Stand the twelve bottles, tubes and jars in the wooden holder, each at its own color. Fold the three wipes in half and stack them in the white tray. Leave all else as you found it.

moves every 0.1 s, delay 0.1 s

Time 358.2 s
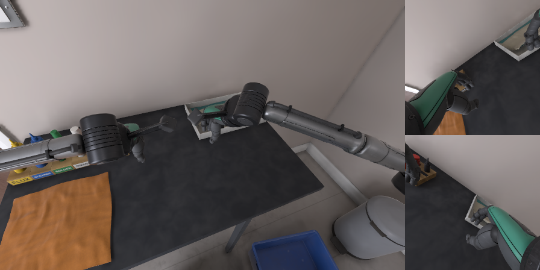C548 R502600337492600500466497594035t514534624i521584625m504582625r490542560l478540555e593566286 L457600321506600506534504406034t515466624i521416626m504418625r490460566l479461560e383549255 E491541

R468501487e474510512 L467501487
R467501488e473509512 L467501488499500500500
R467502488 L468501487
R468501488 L468501487
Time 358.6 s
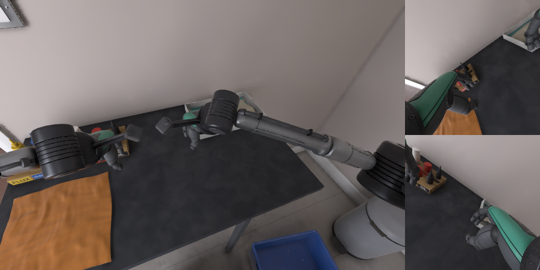C548 R488600332492600500466497594035t514534624i521584625m504582625r490542560l478540555e582570291 L443600316506600505534503406034t515466624i521416626m504418625r490460566l479461560e375545241 E491541

R468501488 L468501487
R468501488 L468501487
R468501487 L468501488
R468501487 L468501488
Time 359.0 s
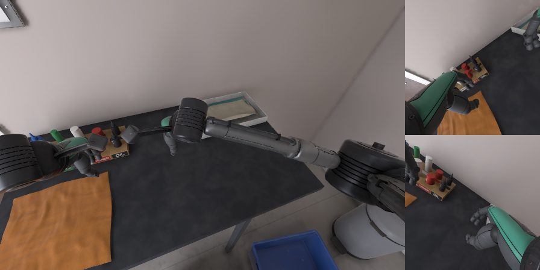C548 R473601327492600500466497594035t514534624i521584625m504582625r490542560l478540555e569573294 L427601310506600505534503406034t515466624i521416626m504418625r490460566l479461560e371540225 E491541

R468502487500500499500e468501505 L468501488
R468501488e468499504 L468501487
R468502487e469500502 L468502486
R469502485e470502500 L468502485
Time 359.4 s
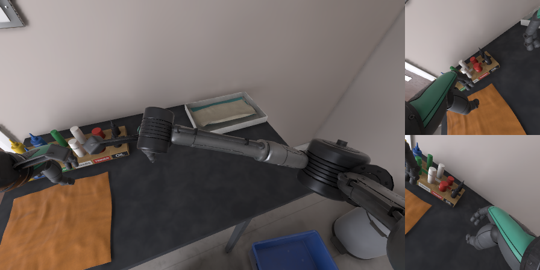C548 R459602321493600500466498594035t514534624i521584625m504582625r490542560l478540555e555573295 L414602305506600505534503406034t515466624i521416626m504418625r490460566l479461560e371534210 E491541

R471504483e471503498 L470504483
R472505481e473503496 L472505481
R475508478e475503494 L475506478
R477508476 L477508476
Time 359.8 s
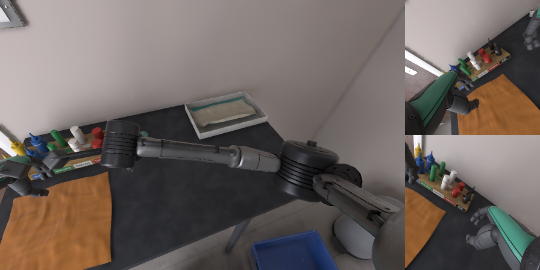C548 R449603314493600500466498594035t514534624i521584625m504582625r490542560l478540555e544574294 L403604298506600505534502406034t515466624i521416626m504418625r490460566l479461560e374528197 E491541

R480509474500500500500 L480510474e511489473
R481511473 L481510473
R482511473e481497497 L483510473500500501500
R483510473e482486503 L483510473
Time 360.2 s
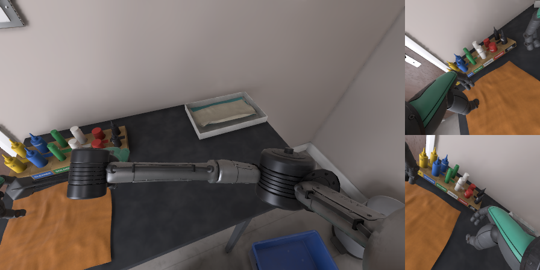C548 R440608303493600499466498594035t514534624i521584625m504582625r490542560l478540555e535575291 L394608287506600505534502406034t515466624i521416626m504418625r490460566l479461560e379522186 E491541

R484510474e481486503 L483511473
R485510476e482495497 L484510475
R488508482 L488507481
R493504488 L493504488
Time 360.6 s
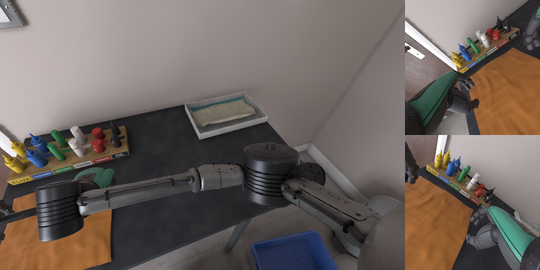C548 R433613292493600500466498594035t514534624i521584625m504582625r490542560l478540555e528572291 L387612276505600504533503406034t515466624i521416626m504418625r490460566l479461560e383518180 E491541

R497502494 L497502494
hold
hold
L500500501
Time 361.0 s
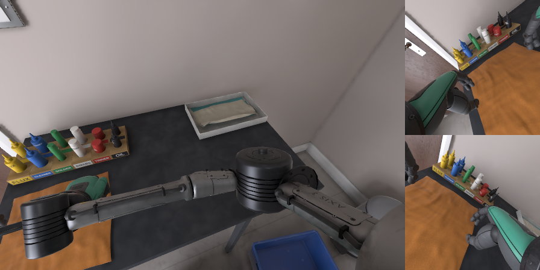C548 R432613291493600499466498594035t514534624i521584625m504582625r490542560l478540555e527573290 L386613274505600504533502406034t515466624i521416626m504418625r490460566l479461560e384517179 E491541

hold
hold
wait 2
R501499501
hold
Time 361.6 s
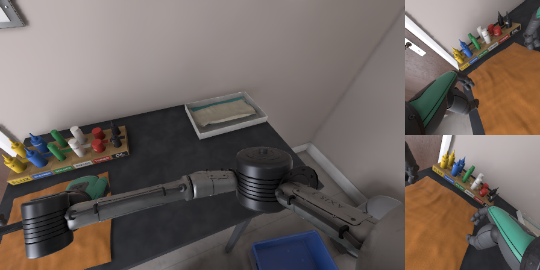C548 R432613291493600499466498594035t514534624i521584625m504582625r490542560l478540555e527573290 L386613274505600504534502406034t515466624i521416626m504418625r490460566l479461560e384517179 E491541

hold
hold
R501503500500500499500 L501502499500499501500
R502507499 L502506498
R502511499501499499500 L503510497
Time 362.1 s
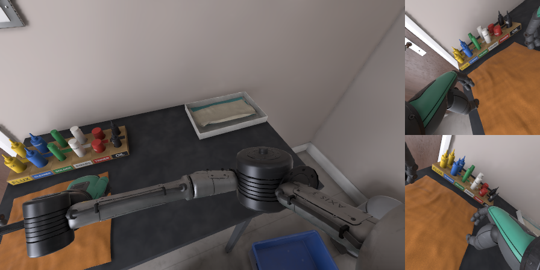C548 R433615291494600499466499594035t514534624i521584625m504582625r490542560l478540555e527573290 L386615274504600504534503406034t515466624i521416626m504418625r490460566l479461560e384519179 E491541

R503513499 L503513496501499501500
R503515499 L502514497
R502514499500499500500 L502514498
R501512499 L501511499
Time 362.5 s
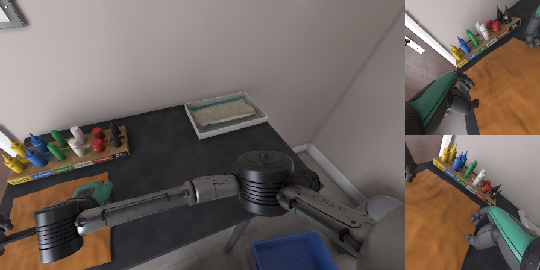C548 R433620291495600500465498594035t514534624i521584625m504582625r490542560l478540555e528575289 L387620273503600505535504406034t515466624i521416626m504418625r490460566l479461560e383523179 E491541

R500508500 L500508500
R500504500e501505496 L500504500
hold
hold
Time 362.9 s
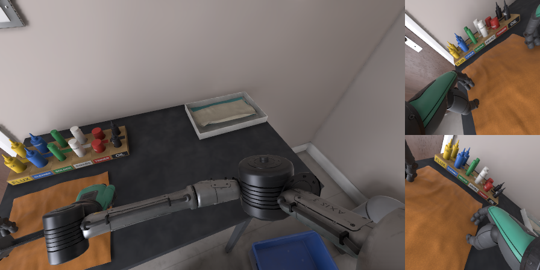C548 R434623291495600500465498594035t514534624i521584625m504582625r490542560l478540555e529577288 L387622273503600505535504406034t515466624i521416626m504418625r490460566l479461560e382525179 E491541

hold
R500500500
R500501500 L500501500
R500502500 L500502500
R500503500 L500502500
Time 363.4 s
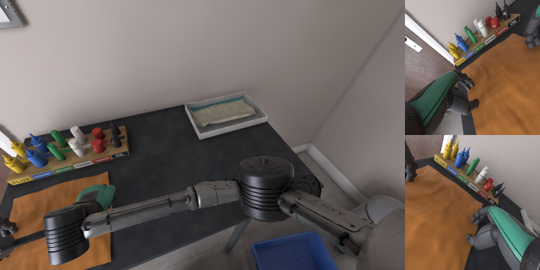C548 R434623291495600500465498593035t514534624i521584625m504582625r490542560l478540555e529577288 L387623273503600505535504406034t515466624i521416626m504418625r490460566l479461560e382525179 E491541

R500503500 L500502500
L500502500
L500502501
L501503501
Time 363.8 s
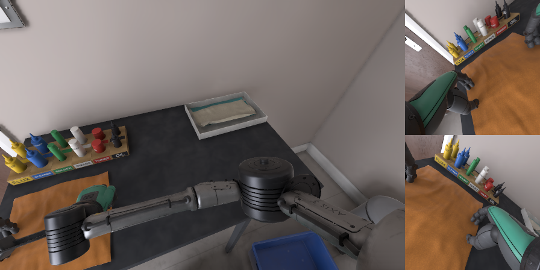C548 R433623291494600500464498593034t514534624i521584625m504582625r490542560l478540555e529577288 L387624273503600505535504406034t515466624i521416626m504418625r490460566l479461560e382526180 E491541

L501503500
L500503500
hold
hold
L499502500
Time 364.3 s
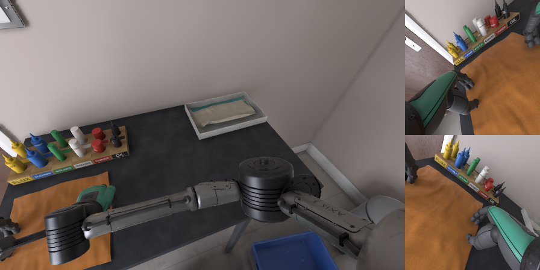C548 R433623291494600500465498593034t514534624i521584625m504582625r490542560l478540555e529577288 L387624273503600505535504406033t514466624i521416626m504418625r490460566l479461560e381526180 E491541

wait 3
L500502500499500500500
R500503501499500499500 L500502501498500499500
hold
hold
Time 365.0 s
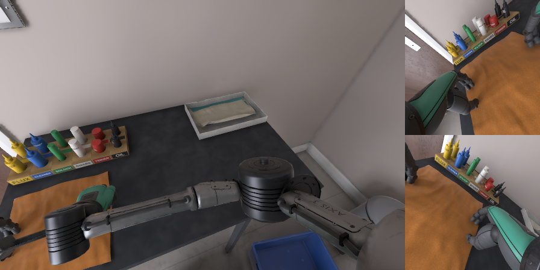C548 R433623291495600499464499593034t514534624i521584625m504582625r490542560l478540555e528577288 L387624273504600504535502406033t514465624i521416626m504418625r490460566l479461560e381525181 E491541

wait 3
Ri500491500m500493501
hold
Rm500492501
Rm500491500
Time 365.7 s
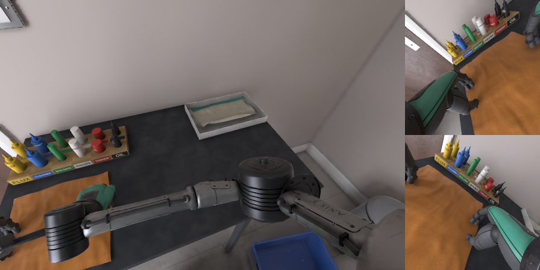C548 R433623291495600500464498593030t514534624i521577625m504580626r490542560l478540555e529577288 L387624273504600503535502406033t514466624i521416626m504418625r490460566l479461560e381525181 E491541

Rm500491500
Rm500490499
hold
hold
hold
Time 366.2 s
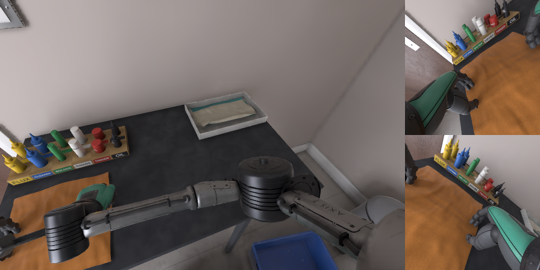C548 R433623291495600500464498593027t514534624i521576625m504575626r490542560l478540555e528577288 L387624273504600503535502406034t514466624i521416626m504418625r490460566l479461560e381525181 E491541

Li500506500m500508501
Li500509500m499507501
Lm500508501
Lm500509500
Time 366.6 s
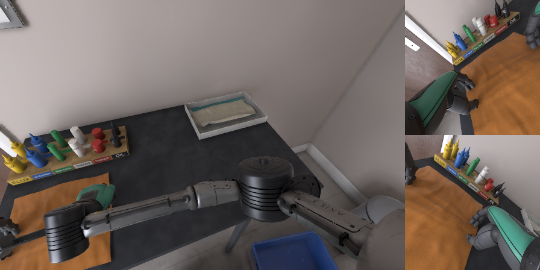C548 R433623291495600500464498593026t514534624i521576625m504574626r490542560l478540555e529577287 L387624274504600504535503406028t515466624i521424626m504421626r490460566l479461560e381525181 E491541

Lm500509499
Lm500510499
hold
hold
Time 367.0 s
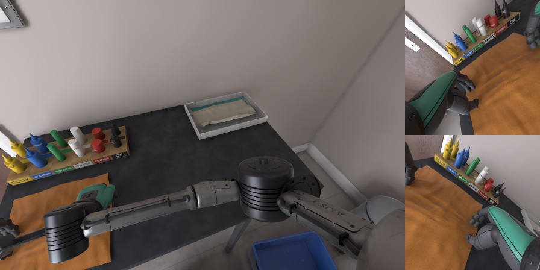C548 R433623291495600500464498593026t514534624i521576625m504574626r490542560l478540555e529577287 L387624274504600504535503406025t515466624i521425626m504426626r490460566l479461560e381525181 E491541

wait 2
L500502497500499500500
R501503497500500500500 L500503497
R501503497501500500500 L500503498500500500500
L500503498500500500500
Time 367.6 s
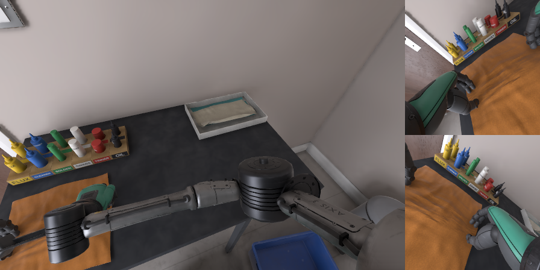C548 R433623291494600501464497593024t514535624i521576625m504573626r490542560l478540555e529577287 L387624273503600505535504406024t515466624i521425626m504428626r490460566l479461560e381526180 E491541

hold
hold
hold
Ri500492500m500493500
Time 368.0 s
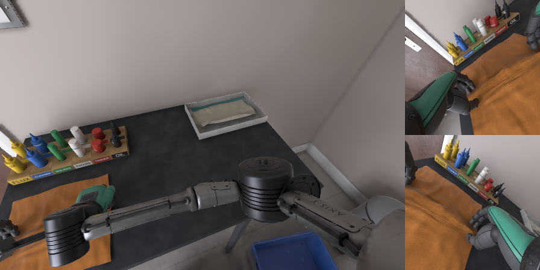C548 R433623291495600501464497593023t514536624i521576625m504571626r490542560l478540555e528577287 L387624273503600506535504406023t515465624i521425626m504429626r490460566l479461560e381526180 E491541

Ri500493500m500494501
Ri500492500m500494501
Rm500492500
Rm500492499
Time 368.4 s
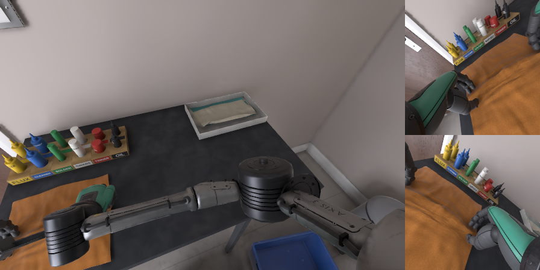C548 R433623291494600502464496593018t514534624i521566625m504568627r490542560l478540555e528577288 L387624273503600505535504406023t515465624i521425626m504429626r490460566l479461560e381526180 E491541

Rm500491498
R501505498m500491498
Rm500492498
Rm500493499
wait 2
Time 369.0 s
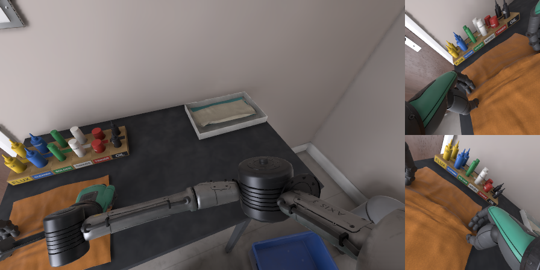C548 R433623291494600502464496593016t514534624i521566625m504564627r490542560l478540555e528577288 L387624273503600505535504406023t515465624i521425626m504429626r490460566l479461560e381526180 E491541

Li500508500m500506501
hold
Li500508500m500507501
Lm500508499
Lm500509499
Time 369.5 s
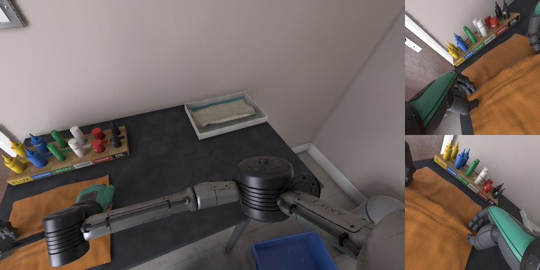C548 R433623291494600502464496593016t514534624i521566625m504564627r490542560l478540555e528577287 L387624274502600506535505406018t515466624i521434626m504432627r490460566l479461560e381526180 E491541

hold
Lm500509498
Lm500509498
Lm500509498
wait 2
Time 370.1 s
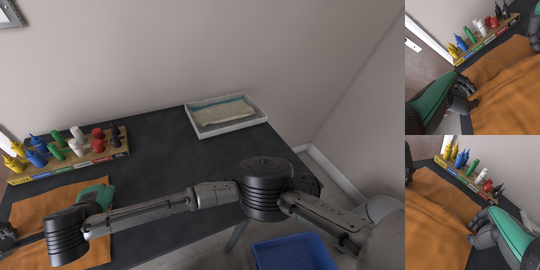C548 R433623291494600502464496593016t514534624i521566625m504564627r490542560l478540555e528577287 L387624274502600506535505406015t515466624i521434626m504436627r490460566l479461560e381526180 E491541

hold
R501504498499501500500 L500503497500499499500
R501503497500501500500 L500503497501499500500
R502503497501500500500
hold
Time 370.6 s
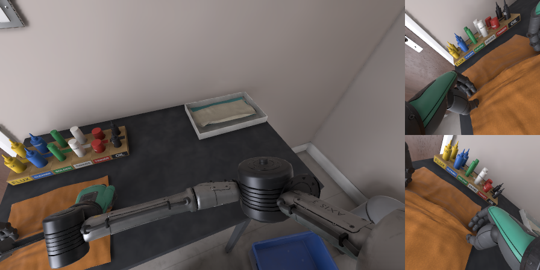C548 R433623291494600503465495593014t514535624i521566625m504562626r490542560l478540555e529577287 L387624274502600508535506407013t515465624i521434626m504439626r490460566l479461560e382527179 E491541

R501502499 L500502498
hold
hold
Rt502512498i501494500m501491496
Rt504519494i501488496
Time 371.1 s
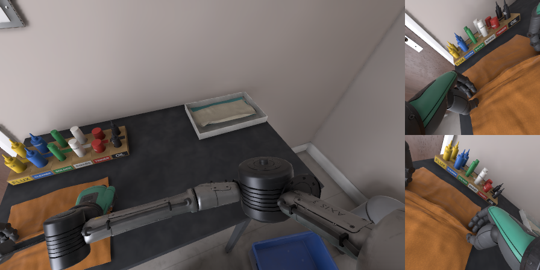C548 R433623291494600503464495593012t514536624i521566625m504559626r490542560l478540555e529577287 L387624273502600507535506407011t515464624i521434626m504441625r490460566l479461560e382527179 E491541

R500502500i500488496
Ri499488495 L500502499
Ri499489495
Ri499489495
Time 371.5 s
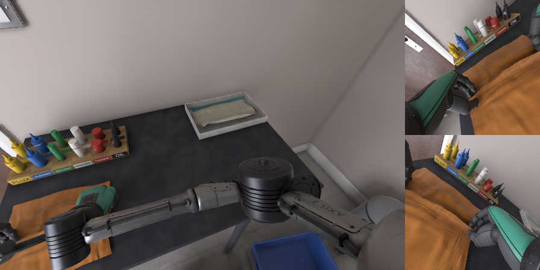C548 R433624291494600503465495593000t517544622i522558623m505555624r490542560l478540555e529578287 L387624273502600507535506407011t515464624i521434626m504441625r490460566l479461560e382527179 E491541

Ri499489495
Ri499489495
hold
Rt501511496
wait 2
Lt503483495i501508499m501509496
Lt504481494i501512496
Lt504479493i500512496
Lt502488495i499512495
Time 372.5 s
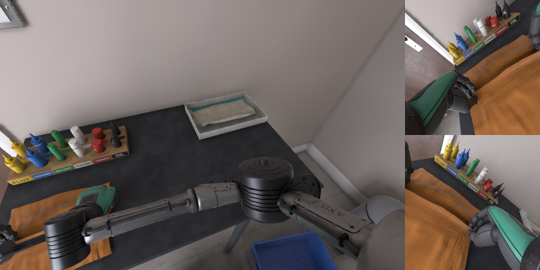C548 R433624291494600503465495593000t517544623i522557623m505555624r490542560l478540555e529578287 L387625273502600507535506407000t517456622i522440625m504446623r490460566l479461560e382527179 E491541

Lt501489496
Lt501490496
hold
Li499511495
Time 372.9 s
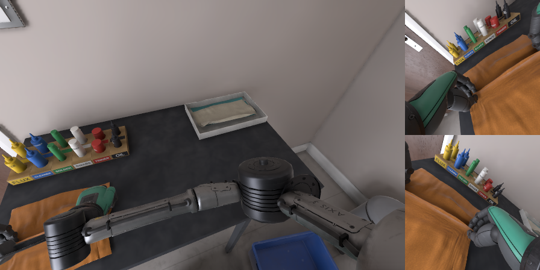C548 R433624291494600503465495593000t517544623i522557623m505555624r490542560l478540555e529578287 L387624273502600507536506407000t517456622i522441624m505445624r490460566l479461560e382527179 E491541

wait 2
Li499511495
R500498501 L499498501
R499494503 L499494503
R498487507499500501500 L498487507499500499500i498511495
R496479511498501501500i499489495 L496479511499501499500m500505498
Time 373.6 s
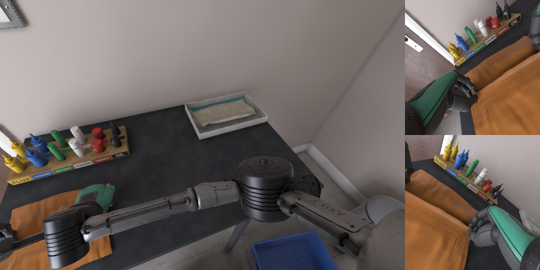C548 R433621292494600503465495593000t517544623i522557623m505554623r490542560l478540555e529577288 L387622274503600507536505407000t517456622i522442623m505445624r490460566l479461560e382525180 E491541

R496474514498501500500 L495473514499501499500
R496471515498500500500e497485509 L496471515498500499500
R498470515498500500500e498476515 L497470515498500499500
R499470515498500500500e498468519 L498470515498500499500
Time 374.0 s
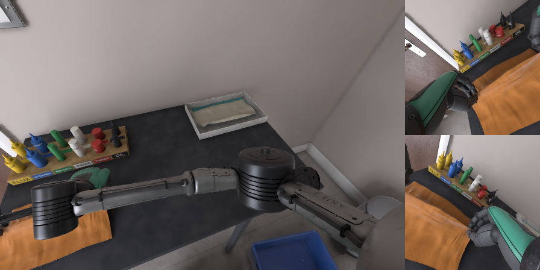C548 R432608298494600499465498594000t517544623i522557623m505553623r490542560l478540555e528570292 L385609281505600504535502406000t517456622i521442623m504445624r490460566l479461560e381519183 E491541

R500471515498500500500e499465519 L499470515499500499500
R501470516498501500500e501464518 L501471515499501498500
R502470516498501500500e502463516 L502471515498501499500
R502470516498500500500e503462513 L503471515498500499500
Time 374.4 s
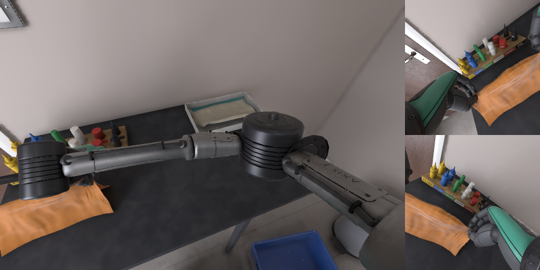C548 R432597304494600497466501594000t517544623i522557623m505553623r490542560l478540555e528555299 L386598286506600502534499406000t517456622i521442623m504445624r490460566l479461560e381515184 E491541

R506472516498500500500e507468511 L506472516499500499500
R511475517498500500500e512485508 L511475517499500499500
R518481516498500499500e517497506 L517481517499500499500
R523486517 L523486517499500499500
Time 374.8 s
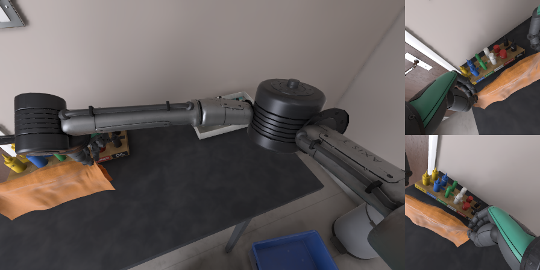C548 R436587311494600494466503594000t517544623i522557623m505553623r490542560l478540555e533547303 L390587293508600500535497406000t517456622i521442623m504445624r490460566l479461560e379518188 E491541

R527491516499500500500 L527491516
R529495515 L528494515499501500500
R530496514499501500500 L529496514
R530497514 L529497514
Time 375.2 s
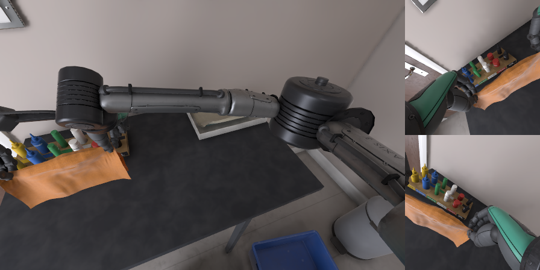C548 R448584317494600493466504594000t517544623i522557623m505553623r490542560l478540555e544547306 L402585300508600499534496406000t517456622i521442623m504445624r490460566l479461560e374523198 E491541

R529497514 L529497514500500499500
R529496514e530497502 L530496514
R530497513e530496501 L530497514
R530498513500500500500 L530497513
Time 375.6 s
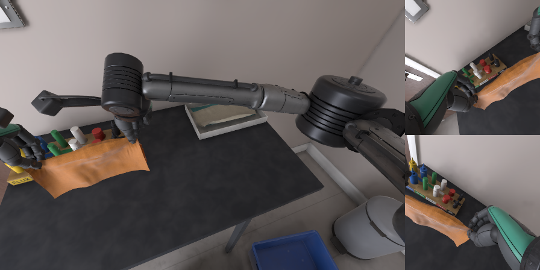C548 R460583323494600493466504594000t517544623i522557623m505553623r490542560l478540555e557547306 L414583305509600499534496406000t517456622i521442623m504445624r490460566l479461560e371531210 E491541

R530498512 L530497513501501500500
R531498511501500500500 L531498512502501501500
R531498511502500501500 L531499511502500501500
R531499511503500501500 L531499510502500501500e504516534
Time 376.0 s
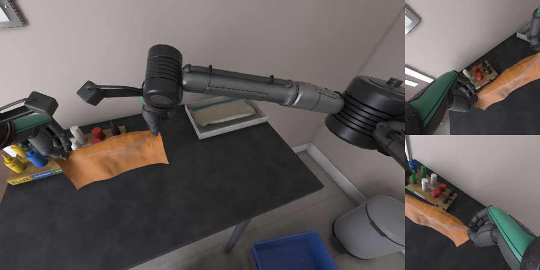C548 R473582328493600495466503594000t517544623i522557623m505553623r490542560l478540555e570547304 L427582311508600501534498406000t517456622i521442623m504445624r490460566l479461560e371539225 E491541

R531500511503500501500 L531499511502500501500i499511495
R531500510502500501500 L531499511503500501500
R531500510502500501500e531497488 L531500510503500501500
R531499510503500501500 L531500510503500501500
